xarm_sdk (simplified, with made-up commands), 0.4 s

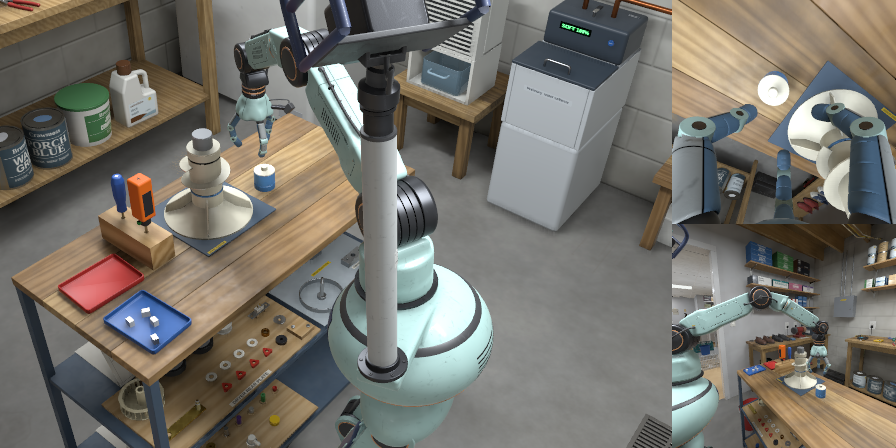R 505 -405 930, 0 0 -100, 21 98 0, 70, tips 0 -42 146, 38 22 146, -38 22 146. Base. Camera -331 1098 2045, 29 -72 -63, -92 -40 3
arm.set_servo_cartesian([505.2, -404.6, 929.9, -179.9, 0.3, 168.0])
arm.set_gripper_position(421)
arm.move_thumb(0.0, -42.5, 146.2)
arm.move_index(37.6, 21.8, 146.3)
arm.move_middle(-37.8, 21.6, 146.1)
base.move(0.0, 0.0, 0.0)

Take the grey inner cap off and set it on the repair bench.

arm.set_servo_cartesian([525.5, -355.8, 1025.3, -180.0, -0.2, 136.7])
arm.set_gripper_position(406)
arm.move_thumb(0.0, -42.1, 147.0)
arm.move_index(36.5, 20.5, 147.1)
arm.move_middle(-36.6, 20.7, 146.9)
base.move(0.0, 0.1, 0.0)
